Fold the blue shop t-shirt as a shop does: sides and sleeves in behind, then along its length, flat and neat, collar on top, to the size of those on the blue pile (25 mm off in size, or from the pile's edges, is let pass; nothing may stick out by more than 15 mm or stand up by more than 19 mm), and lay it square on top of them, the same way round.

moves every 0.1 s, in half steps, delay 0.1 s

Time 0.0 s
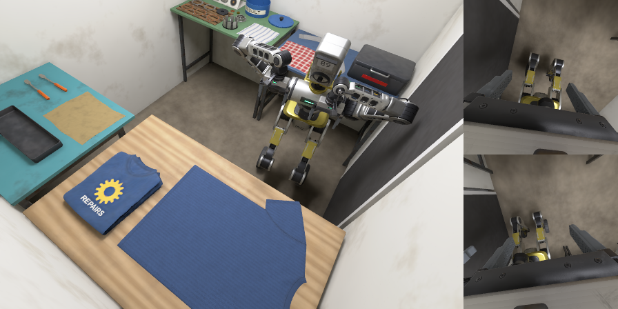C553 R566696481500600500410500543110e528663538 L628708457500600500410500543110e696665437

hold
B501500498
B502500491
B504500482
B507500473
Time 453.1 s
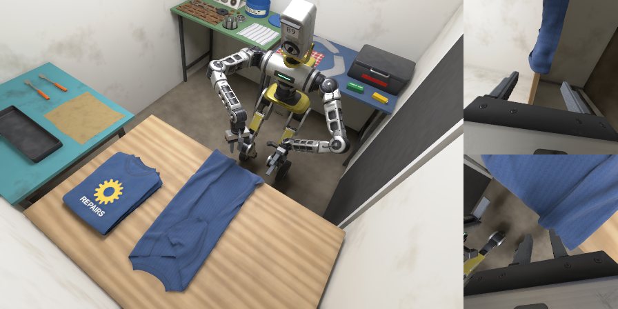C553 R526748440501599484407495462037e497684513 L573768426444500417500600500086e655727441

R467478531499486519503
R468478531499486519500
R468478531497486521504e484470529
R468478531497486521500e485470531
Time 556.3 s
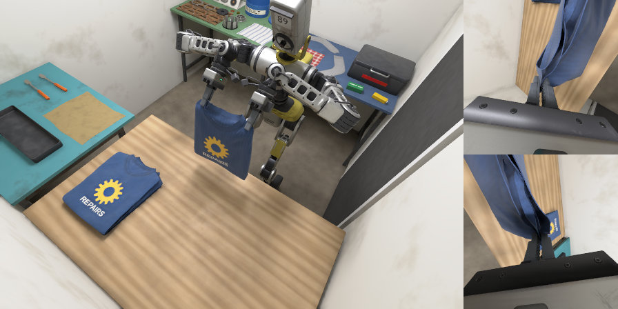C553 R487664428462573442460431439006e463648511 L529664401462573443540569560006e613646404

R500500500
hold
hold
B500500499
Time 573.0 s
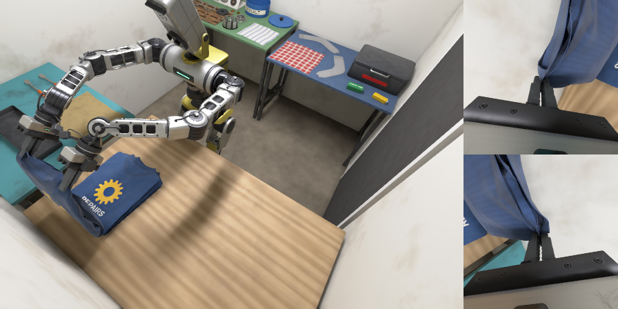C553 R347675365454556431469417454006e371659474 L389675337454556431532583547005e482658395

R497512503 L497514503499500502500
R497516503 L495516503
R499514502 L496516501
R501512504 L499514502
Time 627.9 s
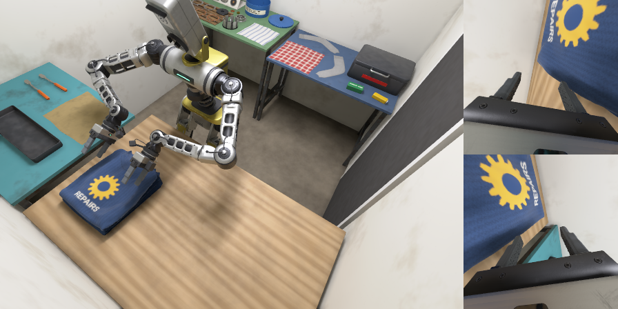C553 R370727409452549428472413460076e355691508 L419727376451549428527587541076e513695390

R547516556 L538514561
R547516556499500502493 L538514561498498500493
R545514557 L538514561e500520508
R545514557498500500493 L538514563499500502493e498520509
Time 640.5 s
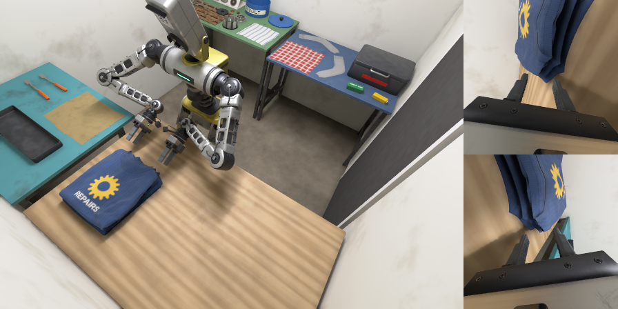C553 R396746443449542425476409466050e360707514 L439746413449541424523591534050e509711398

hold
R500500500
hold
R500500500500500500510 L500496498500500500507
L497478495e496486491
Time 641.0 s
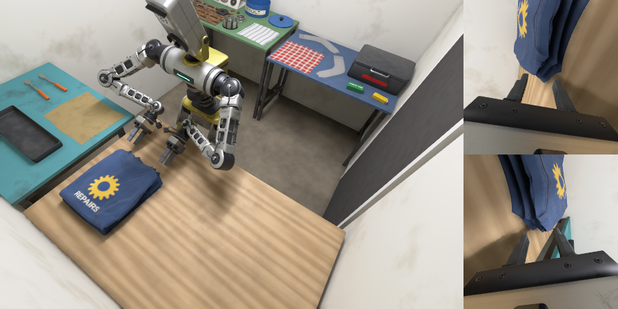C553 R396748443449541424477409466050e361707514 L440748414449541424523591534050e509712398

R500500500500500500512 L494462491500500500513e493478487
L494454491
R500500500500500500510 L496452491500500500507
L496452491
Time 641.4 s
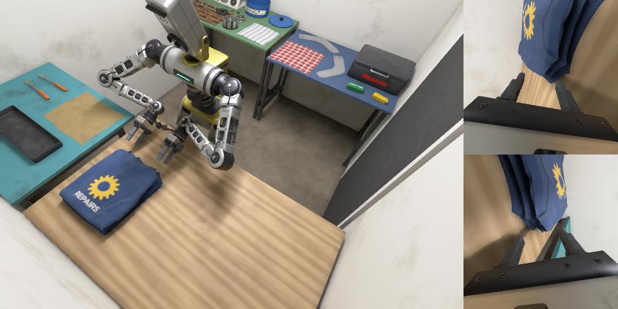C553 R396748443449541424477409466070e361707514 L439741412449541424523591534063e508708396

L491456488500500500510
L478464468497500503500
L467472449493500506510e506466484
L462476437493500506500e506462484
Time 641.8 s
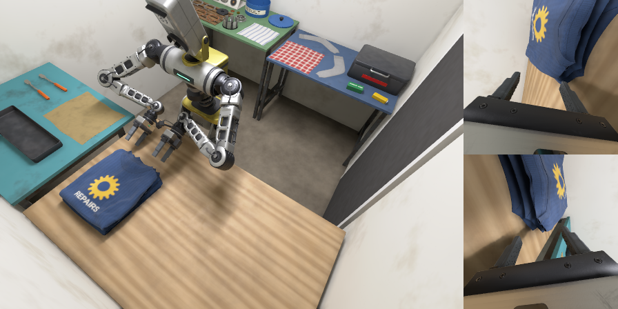C553 R396748443449541424477409466080e361707514 L436732408449540424522592533080e509703394

L460476438493500504510
L460476440493500504500
L460478440493500506500
L460486440493500506500
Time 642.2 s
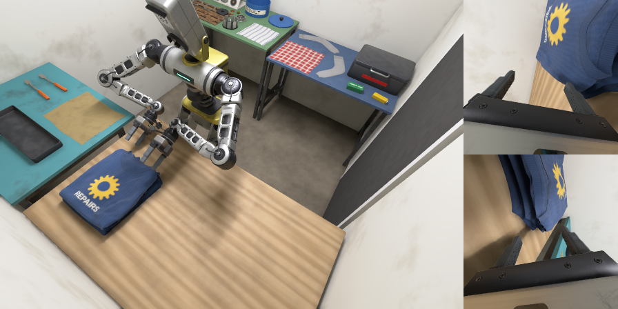C553 R396748443449541425477409466080e361707514 L428726395448534422519594528100e510696391

L458496440495500503500
L458500440495502503500e495484495
L459500442495502503500e489484497
L459500442495500503500
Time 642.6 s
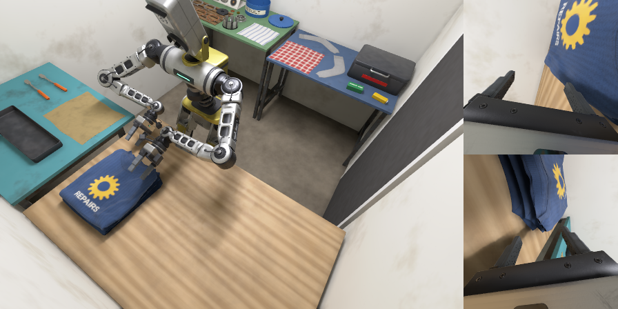C553 R396748443449541425477409466080e361707514 L418725379447528420516596523100e509693389

L459500442495500505503
L459502442
L459502442497500503500
L459500442495500503500e476496504
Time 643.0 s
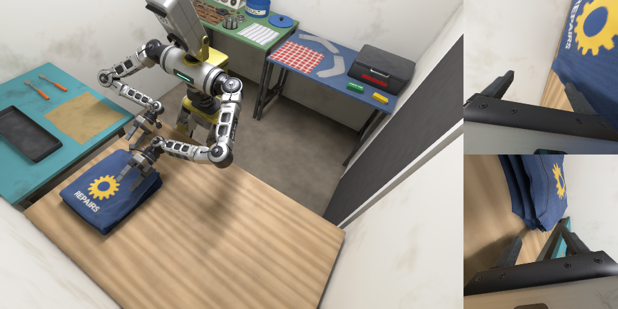C553 R396748443449541425477409466080e361707514 L411725368446524419513597520103e506692390

L459502442495502503500e472496505
L459502442495502503500e467496506
L459500442495500503500
L457500445495500503500
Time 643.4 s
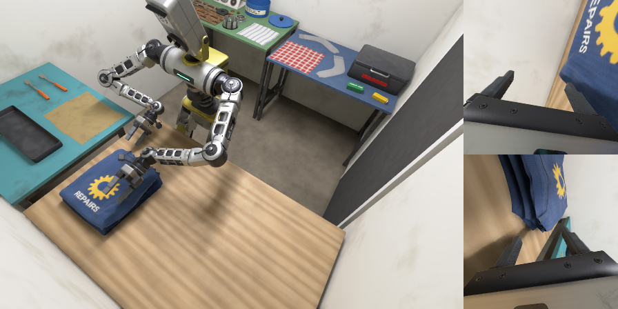C553 R396748443449541425477409466080e361707514 L401725353445519418511598515103e498692391

L460502446497500503500
L465508451497500503500
L469514460
L472516464
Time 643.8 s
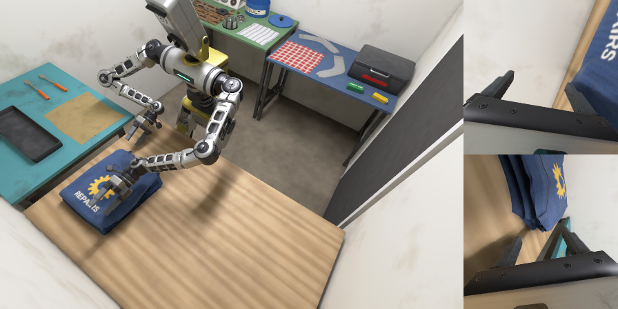C553 R396748443449541425477409466080e361707514 L394725342445515418508599513103e492693394

L473514467498502500500
L483510482
L495506495
hold
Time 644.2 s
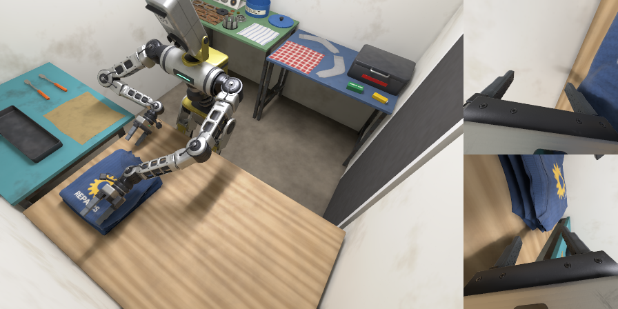C553 R396748443449541425477409466080e361707514 L389728335445514418508599511103e485695397

hold
hold
L499504502
L497508503
L497510503
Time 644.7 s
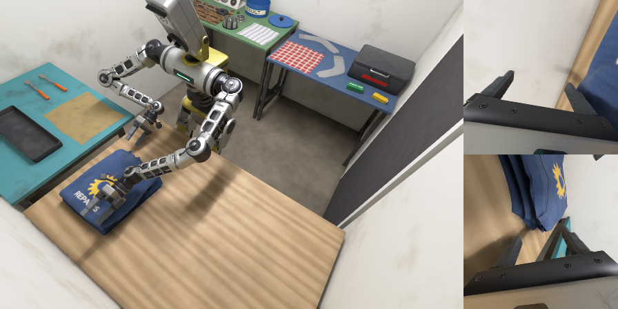C553 R396748443449541424477409466080e361707514 L389729335445514418508599511103e485695397

L497510503
L497510503500498502500
L497510503
L499508502500500500500
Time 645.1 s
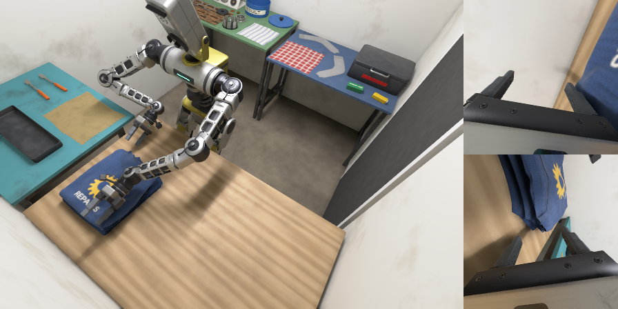C553 R396748443449541425477409466080e361707514 L388731336445514417507599512103e483697399

L498508500
L498510500
L497510503
L497508503
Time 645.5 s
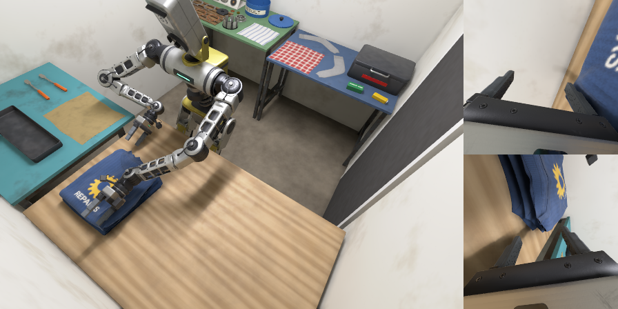C553 R396748443449541425477409466080e361707514 L388733336445514418508599511103e482698400

L497510503
L498508500
L498506500
L498506500
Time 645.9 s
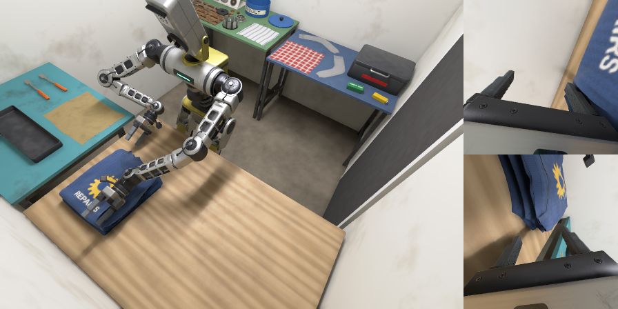C553 R396748443449541424477409466080e361707514 L387734336445514418508599511103e481699401

L499506502
L500504502
hold
hold
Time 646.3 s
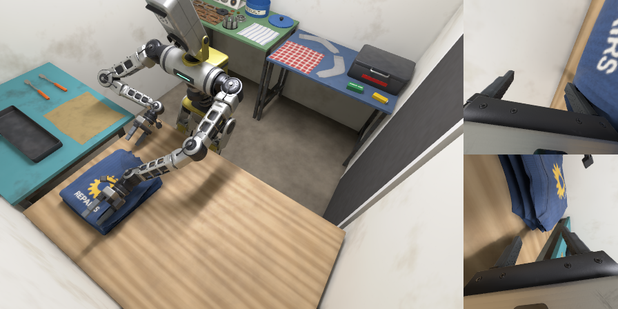C553 R396748443449541424477409466080e361707514 L387735336445514418508599511103e481699401

hold
L500496498
L500490498
L500488498
L500488498502500500500
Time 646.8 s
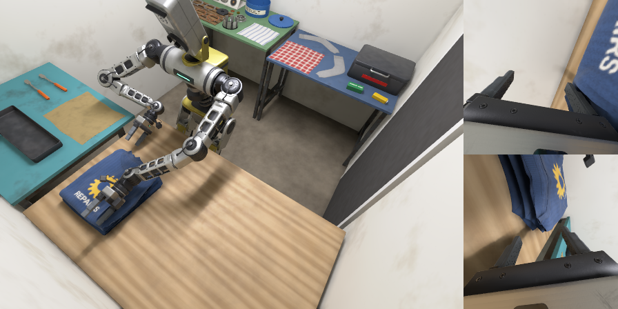C553 R396748443449541424477409466080e361707514 L387734336445514418508599511103e481699401

L500488498e498484492
L500486500e500482492
L500486500e500490494
L500488498502500500500e503494495
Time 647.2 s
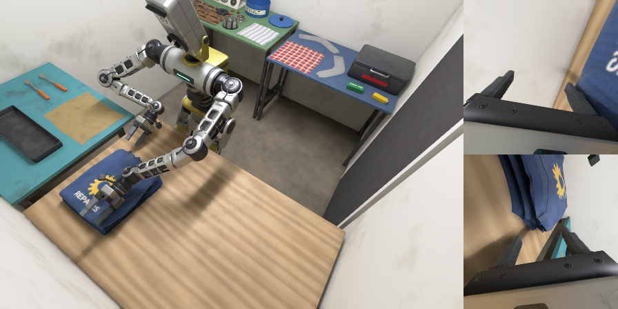C553 R396748443449541424477409466080e361707514 L387731336445515418508599512103e482696399

L500486498
L500486500501500498500
L507488502507500494500
L514488505514498490500
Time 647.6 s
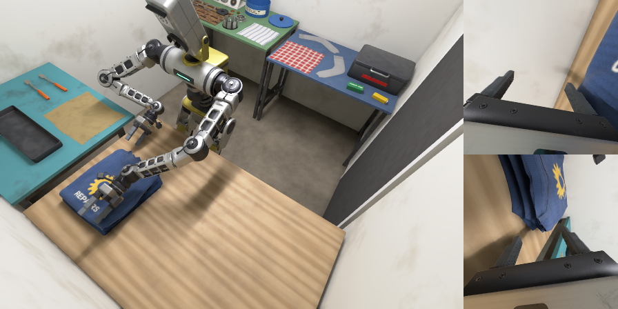C553 R396748443449541424477409466080e361707514 L387728336445517418509599514103e482694398

L518486506517500487500
L516486506517500487500
L516488504517500487500
L516488506519500487500
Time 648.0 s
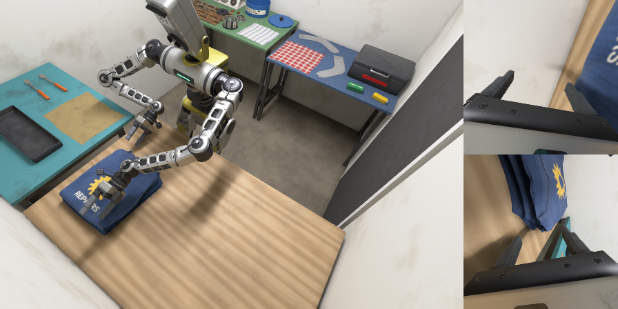C553 R396748443449541424477409466080e361707514 L391726337448532421518595527103e487689394

L518486506519500487500
L516488506516500488500
L509494504511500493500
hold
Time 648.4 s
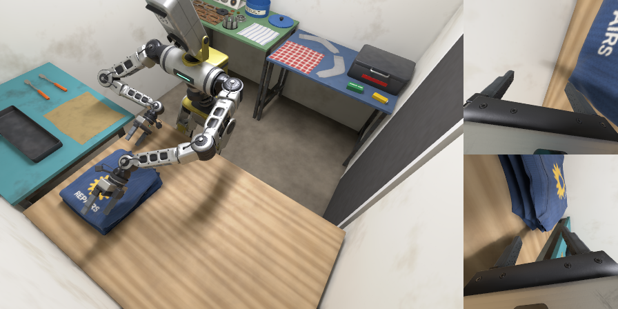C553 R396748443449541424477409466080e361707514 L394723339451546426525589538103e490683392

hold
R497484497505500495500 L509490512503500497500
R494470493512500491500 L518482524507502494500
R494464493516500490500 L523476525507502494500
